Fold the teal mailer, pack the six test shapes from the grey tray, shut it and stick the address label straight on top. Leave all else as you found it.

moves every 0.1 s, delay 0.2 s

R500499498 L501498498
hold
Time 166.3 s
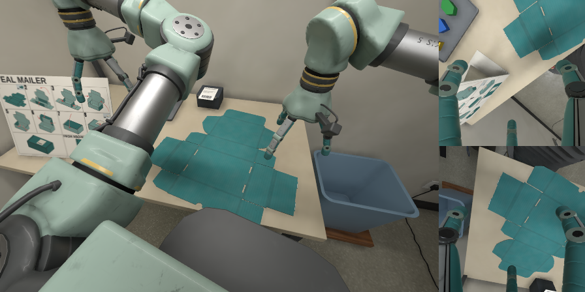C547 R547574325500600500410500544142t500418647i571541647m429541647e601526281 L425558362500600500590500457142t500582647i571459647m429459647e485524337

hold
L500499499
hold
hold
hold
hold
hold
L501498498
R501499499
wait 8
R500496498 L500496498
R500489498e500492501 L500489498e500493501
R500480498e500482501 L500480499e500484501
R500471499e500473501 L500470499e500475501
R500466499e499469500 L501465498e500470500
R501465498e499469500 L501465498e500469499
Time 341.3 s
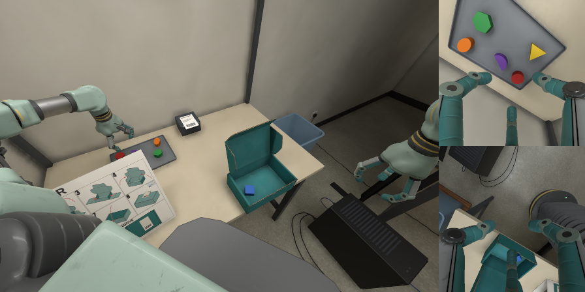C547 R612602309500600500417500444060t500462647i533519647m467519647e635536242 L388632383490598517513518403072t500544646i538478646m462478646e378551308

L472524509
L484513505
hold
hold
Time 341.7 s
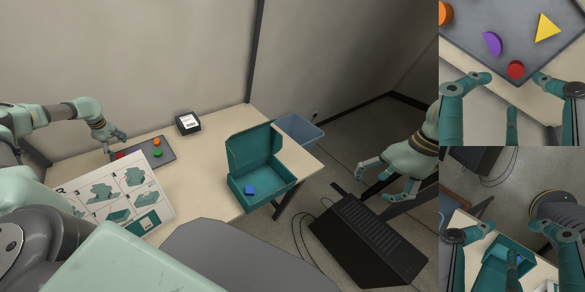C547 R612602309500600500417500444060t500462647i533519647m467519647e635535242 L376642387489598517515519403072t500544646i538478646m462478646e382554313

hold
hold
L501514499t500495500i496502500m504502500
L501529499
L501540498t500495500m504502500
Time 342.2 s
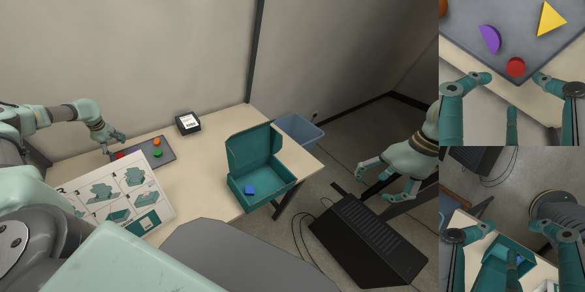C547 R612602309500600500417500444060t500462647i533519647m467519647e634535242 L375643387489598518515519403072t500544646i538478646m462478646e382554314

L501541498t500499500i500500501m500501500
L501535498t500496499i495503499m505503499
L501527498t500498500i498501500m502502500
L501516499t500496499i495503499m505503499
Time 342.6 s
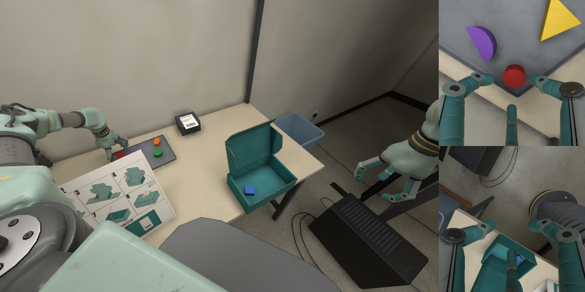C547 R612602309500600500417500444060t500462647i533519647m467519647e634535242 L375656387489598517515519403064t500539646i535480646m465480646e387560319

Lt500501501i501500501m500500501
L501503499t500497500i495503499m505502499
Lt500493499i490506498m509505498
Lt500488497i484509495m516509495
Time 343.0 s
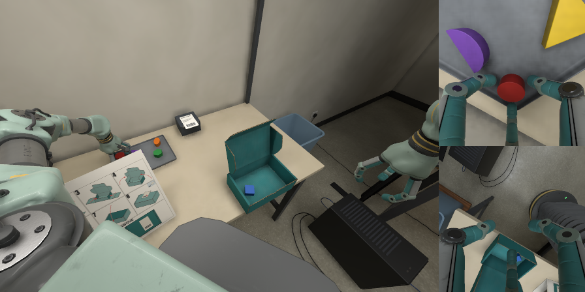C547 R612602309500600500417500444060t500462647i533519647m467519647e634535243 L375661388489598517515519403056t500535645i532482646m469482646e389562321

Lt500488497i486508495m515508495
Lt500490498i488507496m513507496
Li488507496m512507496
hold
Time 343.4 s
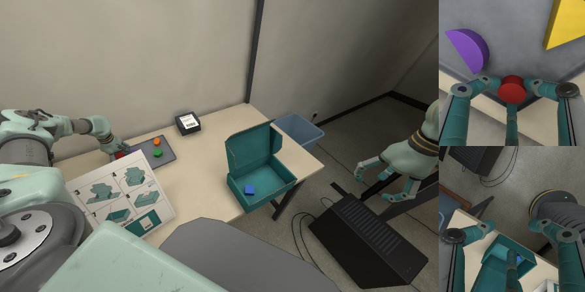C547 R612602309500600500417500444060t500462647i533519647m467519647e634535243 L375662388489598517515519403040t500528644i524486644m476486644e389563321

L500500499
hold
hold
L503478498
L508457496
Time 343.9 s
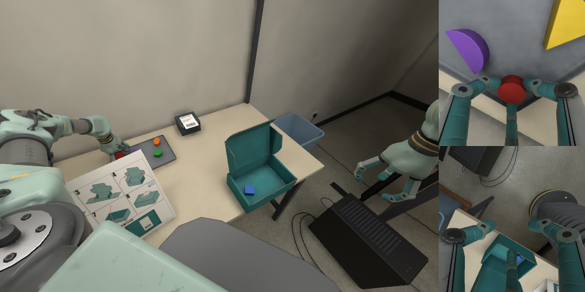C547 R612602309500600500417500444060t500462647i533519647m467519647e634535243 L375662388489598517515519403039t500528645i524486645m476486645e389562321

L518440493500502499500
L529437488500505499500
L539440484499508500500
L544444483499510500500
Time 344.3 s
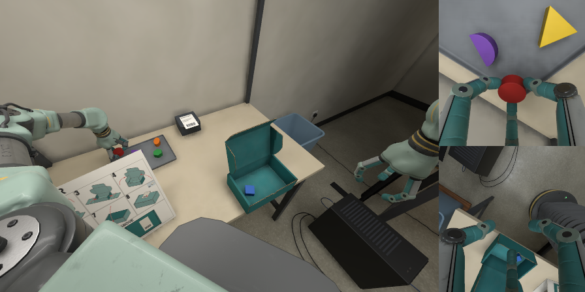C547 R612602309500600500417500444060t500462647i533519647m467519647e635535242 L380647386490598518513519403039t500528645i524487645m476486645e382555313

L547446483499511500500
L547448483499511500500
L548448483499511500500
L548448482499511500500
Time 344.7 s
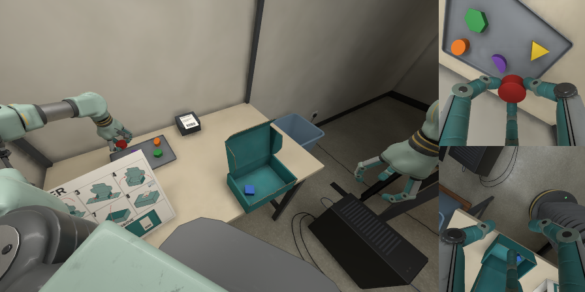C547 R612602309500600500417500444060t500462647i533519647m467519647e634535242 L394630381492598518502518402039t500528645i524487645m476486645e376552306

L548448482498511500500
L549448482498511500500
L551451481498511500500
L554457480499511499500
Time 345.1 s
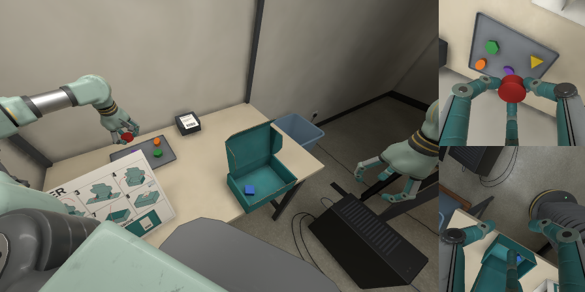C547 R612602309500600500417500444060t500462647i533519647m467519647e635535242 L409613375494598518490517402039t500528645i524487645m476486645e376550304

L558469478499511499500
L563480477499511499500
L565490474499511500500
L566495471499510500500
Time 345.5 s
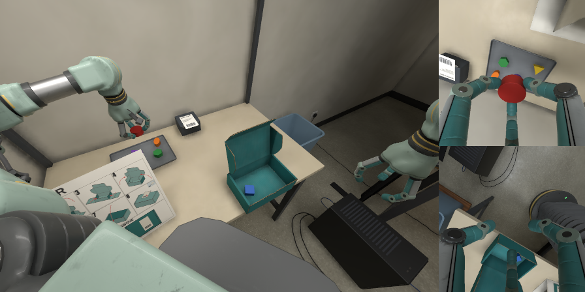C547 R612602309500600500417500444060t500462647i533519647m467519647e634535242 L428602369497598518478517404039t500528645i524487645m476486645e378547309

L564498468499511500500e525486529
L563499466499511499500e529483530
L562501464499511499500e531485531
L562504463499511499500e535488533
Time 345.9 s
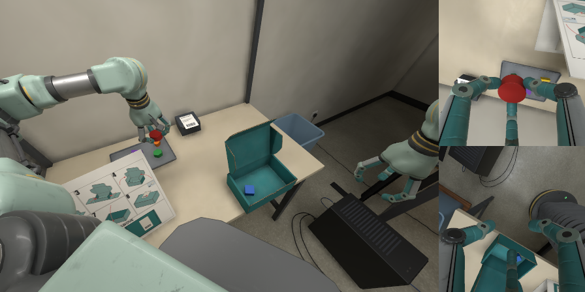C547 R612602309500600500417500444060t500462647i533519647m467519647e634535242 L449602359499598517467516407039t500528645i524487645m476486645e386543317

L561507463500511499500e543488535
L561510464500511499500e547490536
L560512464500511499500e553491536
L560513463499511499500e559495536
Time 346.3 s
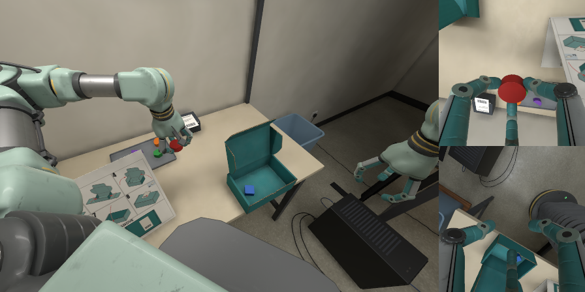C547 R612602309500600500417500444060t500462647i533519647m467519647e634535242 L468604347501598517456516412039t500528645i524487645m477487645e398539328

L560512463500511500500e565496535
L560512463500511499500
L560512463500511499500
L560513464500510499500
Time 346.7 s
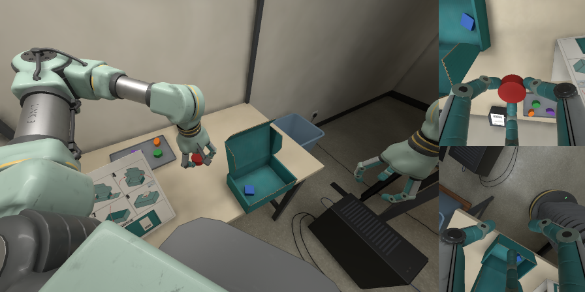C547 R611602309500600500417500444060t500462647i533519647m467519647e634535242 L488608336503599517445516418039t500528645i524487645m477487645e418537339

L559513464500511499500
L558517465500511499500
L552527468500511499500
L547537474501511499500e562538505
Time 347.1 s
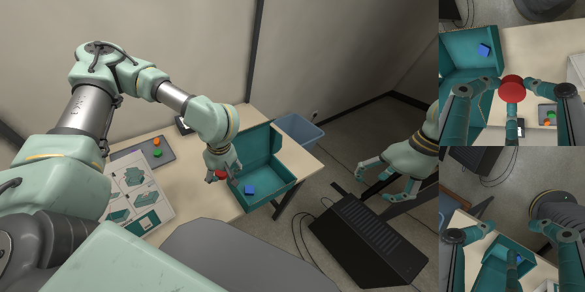C547 R611602309500600500417500444060t500462647i533519647m467519647e634535242 L507613324506599516436516425039t500528645i524487645m477487645e444537346

L541545488501511499500e546548503
L540545503501511499500
L544533519501511499500
L550519529501511499500
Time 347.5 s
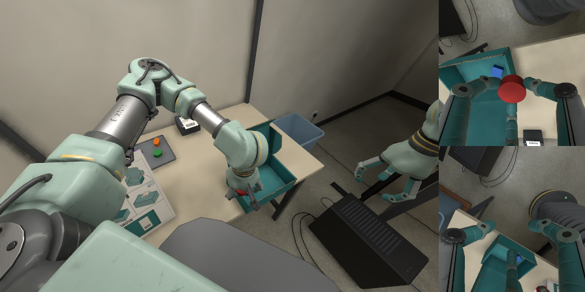C547 R611602309500600500417500444060t500462647i533519647m467519647e634535242 L522626319508598516427517434039t500528645i524487645m477487645e461550347

L556507535501511499500
L557502538501511499500
L556501541501510499500
L552502544501510498500
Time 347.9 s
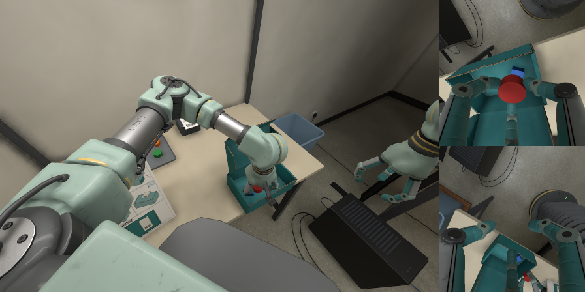C547 R611602309500600500417500444060t500462647i533519647m467519647e634535242 L540632329510598516419517443039t500528645i524487645m477487645e471556345

L545506550501510498500
L535510551501509498500
L521508539501507499500
L509504522
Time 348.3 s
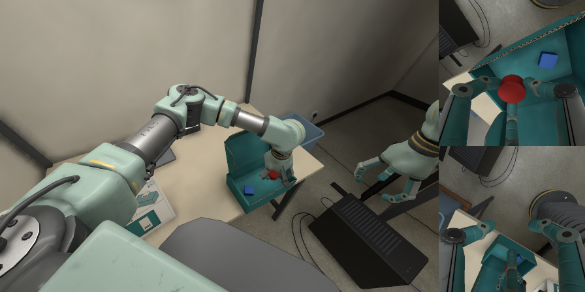C547 R611602309500600500417500444060t500462647i533519647m467519647e633535242 L556634344513598515414518453039t500528645i524487645m477487645e480561342

hold
L499498501501500499500
hold
hold
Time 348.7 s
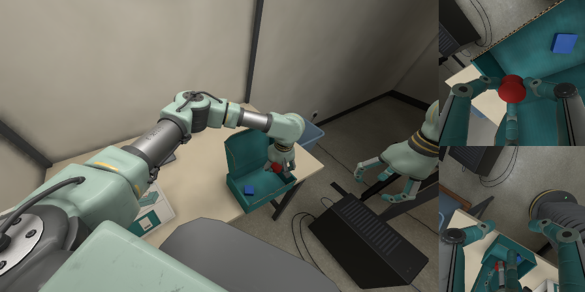C547 R611602309500600500417500444060t500462647i533519647m467519647e634535242 L559635349514598515412519456039t500528645i524487645m477487645e482563341

hold
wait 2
L497498500
hold
L497498500
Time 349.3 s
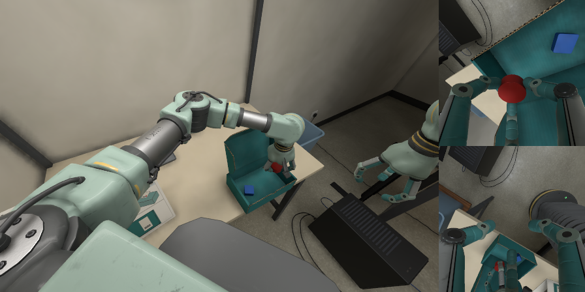C547 R611602309500600500417500444060t500462647i533519647m467519647e634535242 L559635349514598515413519455039t500528645i524487645m477487645e481563341

hold
Lt500490496m511505496
hold
hold
hold
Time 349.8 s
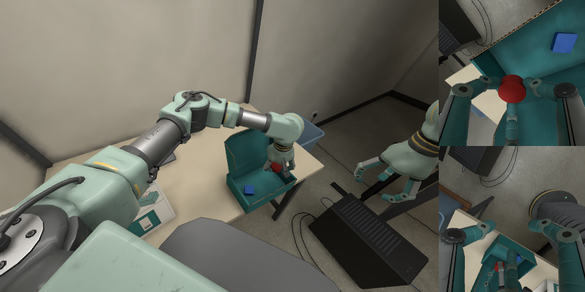C547 R611602309500600500417500444060t500462647i533519647m467519647e634535242 L559635350514598515413519455039t500528645i524486645m477486645e481563342

Le504489500
Le508479500
Le512469499
Le513470498
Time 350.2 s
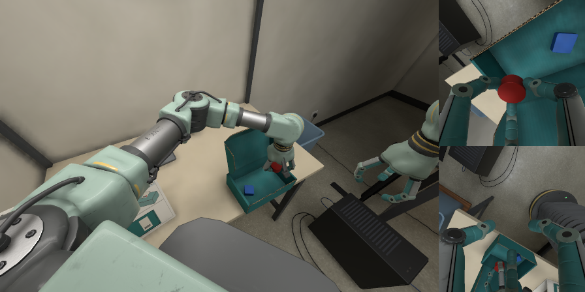C547 R611602309500600500417500444060t500462647i533519647m467519647e634535242 L559635350514598515413519455039t500528645i524486645m477486645e482560342

Le513469497
Le514471495
Le512476495
hold
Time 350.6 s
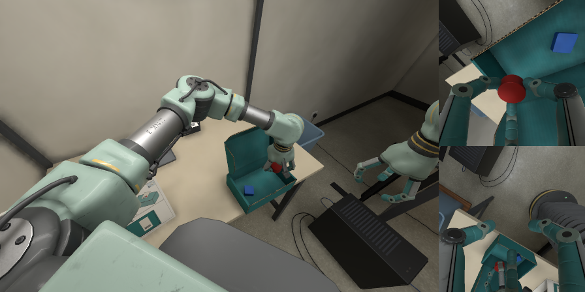C547 R611602309500600500417500444060t500462647i533519647m467519647e634535242 L559636350514598515413519456039t500528645i524486645m477486645e485550341

hold
hold
hold
hold
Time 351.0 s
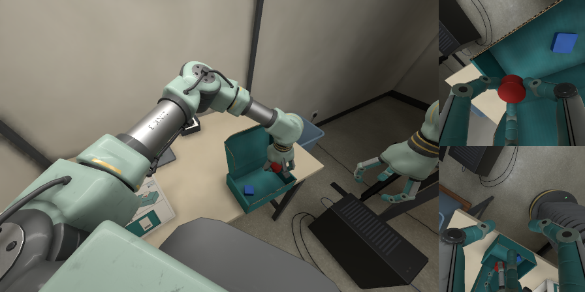C547 R611602309500600500417500444060t500462647i533519647m467519647e633535242 L559635350514598515413519455039t500528645i524486645m477486645e487546340

L499521502
L499543505
L499560505
L498560503e512546492
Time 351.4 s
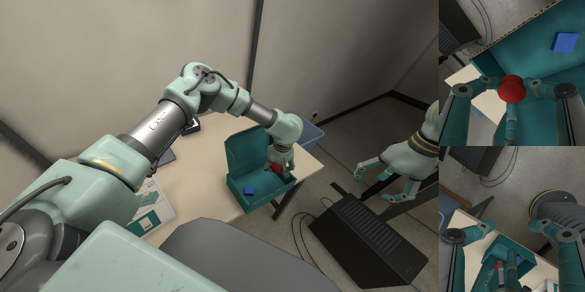C547 R611602309500600500417500444060t500462647i533519647m467519647e634535242 L559641350514598515413519455039t500528645i524486645m477486645e488550340

L498549501501500500500e509540492
L498537499e509529492
L498525498
L498515499
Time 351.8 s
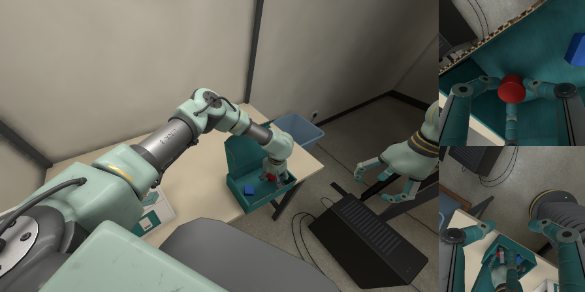C547 R611602309500600500417500444060t500462647i533519647m467519647e633535242 L559658351513598515412519455039t500528645i524486645m477486645e491563337

L498507499
hold
Li488509495m511507496
L499501499
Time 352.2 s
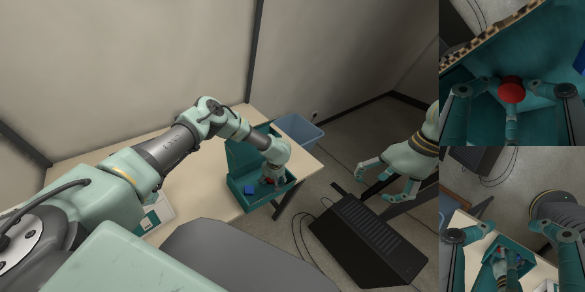C547 R611602309500600500417500444060t500462647i533519647m467519647e634535242 L559662352514598516412519456039t500527644i524486645m477485645e491566337

hold
hold
L498499499
hold
hold
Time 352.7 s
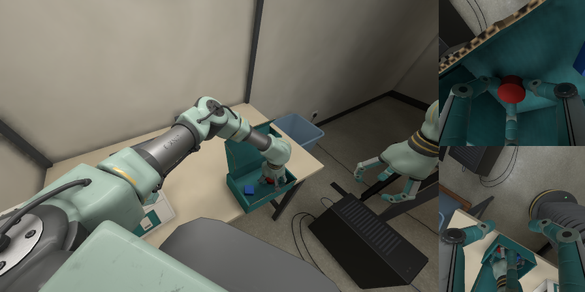C547 R611602309500600500417500444060t500462647i533519647m467519647e634535242 L559662352514598516412519456039t500527644i524486645m476485645e492566337

hold
L498498499
hold
hold
L499499499
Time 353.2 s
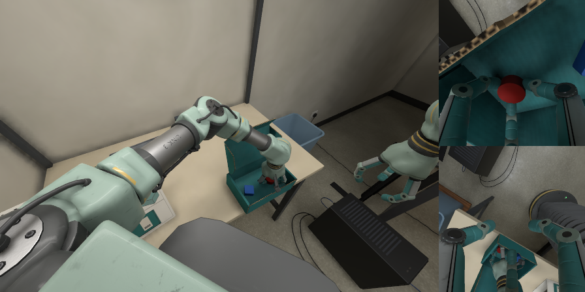C547 R611602309500600500417500444060t500462647i533519647m467519647e634535242 L559662352514598516412519456039t500527644i524486645m476486645e491566337

hold
Lt500495499i494504498m506504498
Lt500499500i499500500m500500501
Lt500501500i501499500m499499500
Lt500503500i502499500m498499500
Lt500504500i503499500m497498499
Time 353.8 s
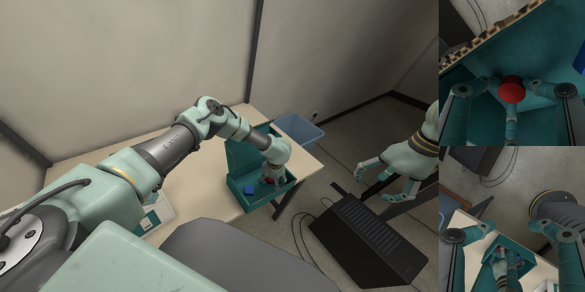C547 R611602309500600500417500444060t500462647i533519647m467519647e634535242 L559662351513598516412519456041t500528645i524485646m475485646e491566337

Lt500506501i505498500m495497500
Lt500508502i505497501m495498501
Lt500510502i504498501m496498501
Lt500510502i503499501
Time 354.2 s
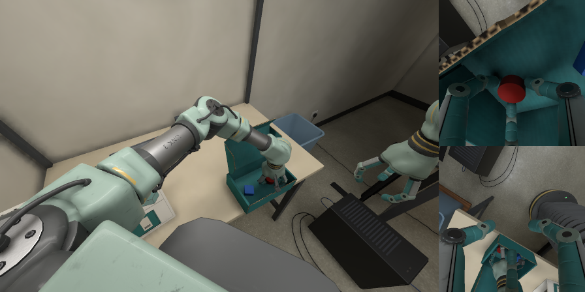C547 R611602309500600500417500444060t500462647i533519647m467519647e633535242 L559662351514598516413519456051t500532645i529483646m471482646e491566337

Lt500510502i502499500m498499500
L498489499t500509502
L497470499t500509502m499500500
L498450498
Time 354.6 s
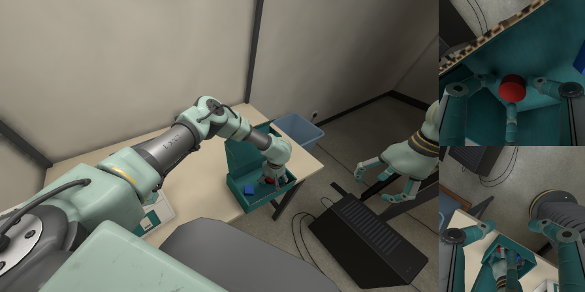C547 R611602309500600500417500444060t500462647i533519647m467519647e633535242 L559661351513598516412519456059t500539646i532481646m468481646e491565337

L499434497t500496500
L495436486501503500500t500494499
L488446470502508502500t500494499e492452503
L475463456502513504500
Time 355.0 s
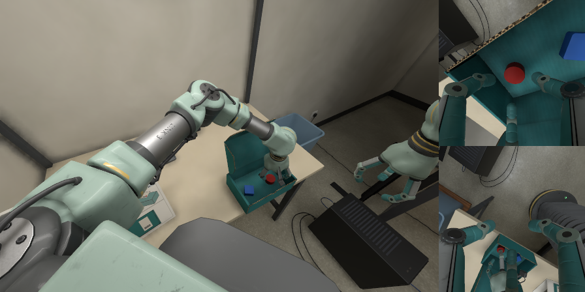C547 R611602309500600500417500444060t500462647i533519647m467519647e634535242 L559644350514598516412520456061t500540647i532481646m468481646e488552340

L463477450503516505500
L452488451503517506500
L445494455503518506500
L441496458503518506500
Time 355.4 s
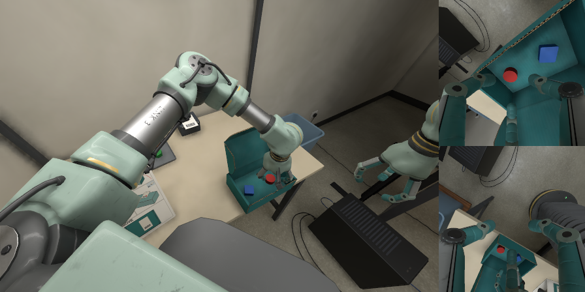C547 R611602309500600500417500444060t500462647i533519647m467519647e633535242 L549634336512598518406517471059t500538647i532481646m468481646e484539341

L439497460503518506500
L441490462503517506500t500505500i505497500m495497500
L446479466503517506500
L454464477503517506500i504498500m496498500
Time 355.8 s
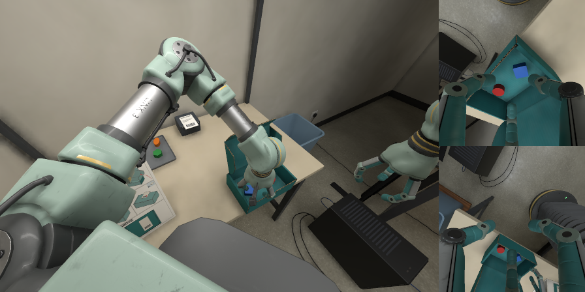C547 R611602309500600500417500444060t500462647i533519647m467519647e634535242 L530633323510598519401512492061t500539647i533481646m467481646e476534342

L462451492502517506500
L463449509502517507500
L457456523502517507500
L449468532502518507500e425486498
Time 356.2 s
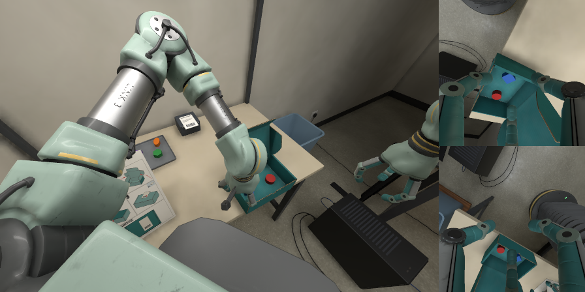C547 R611602309500600500417500444060t500462647i533519647m467519647e634535242 L516620319508598521401505511069t500542646i537479646m463479646e467520341

L443478536502518506500e414504499
L442483538502518506500e409519498
L441486538503517506500e411524492
L441486538503517507500e416524485
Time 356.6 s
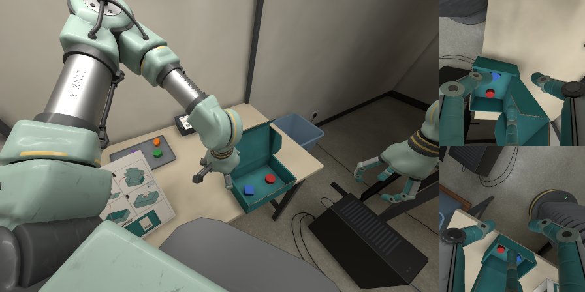C547 R611602309500600500417500444060t500462647i533519647m467519647e634535242 L500611330505597522405498531069t500542646i537479646m463479646e440518340

L441487538503517507500e421529480
L441486538502518507500e426526474
L441486538502518507500e434524471
L441487538502518507500
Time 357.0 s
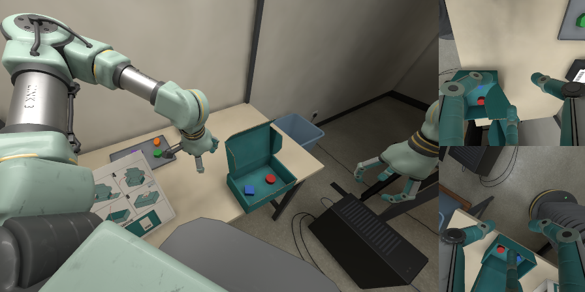C547 R611602309500600500417500444060t500462647i533519647m467519647e634535242 L481607343503597524413491549069t500542646i537479646m463479646e413527335

L441487538502517508500
L442489539502517508500
L443491541502517508500
L446498543502517507500
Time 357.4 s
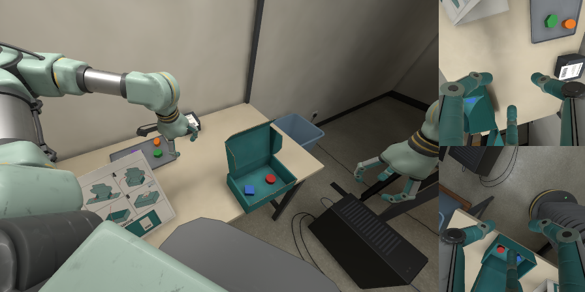C547 R612602309500600500417500444060t500462647i533519647m467519647e634535242 L462603357500597525425484564069t500542646i537479646m463479646e395533324

L451508546502518507500
L456520548502518508500
L462530548502518508500
L465537547502517508500
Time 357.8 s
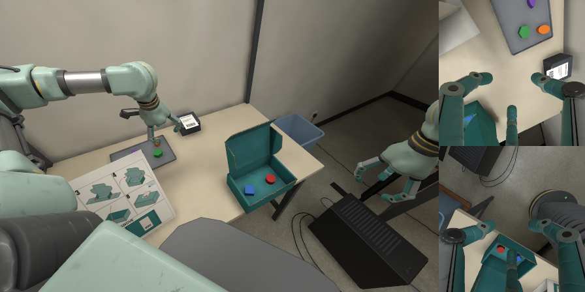C547 R612602309500600500417500444060t500462647i533519647m467519647e634535242 L446605372498596527441477577069t500542646i537479646m463479646e388540319

L467541545502517508500e511509512
L468542545502517508500e515510516
L469542545501518508500
L469542545501516506500
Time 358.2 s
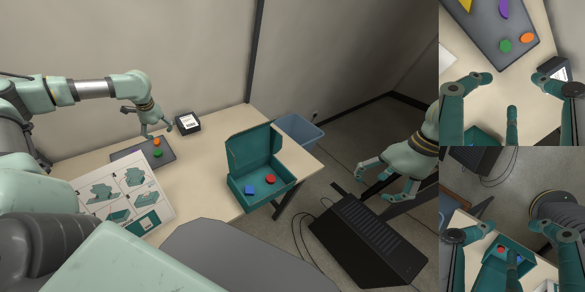C547 R612602309500600500417500444060t500462647i533519647m467519647e634535242 L434618388495596528459472587069t500542646i537479646m463479646e390543321

L469543545501512505500
L470542544
L472540542
L476535537
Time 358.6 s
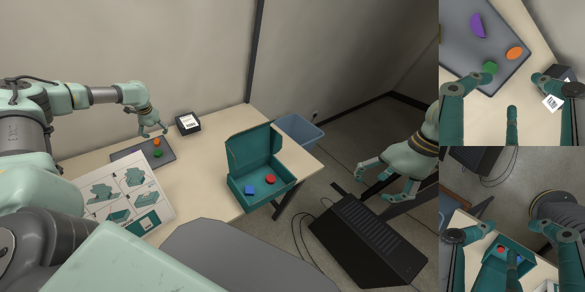C547 R612602309500600500417500444060t500462647i533519647m467519647e634535242 L424632403493596529474470592069t500542646i537479646m463479646e397549328

L481527529
L488518519
hold
L499503503
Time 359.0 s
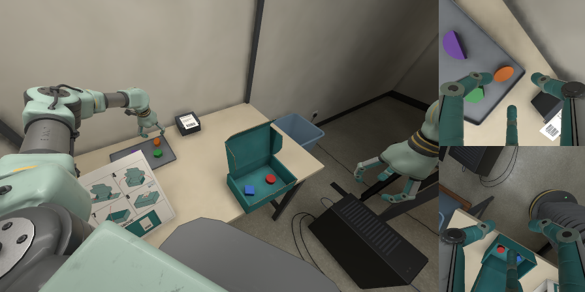C547 R612602309500600500417500444060t500462647i533519647m467519647e634535242 L416643414493595529474470592069t500542646i537479646m463479646e405557333

hold
hold
hold
L501498498
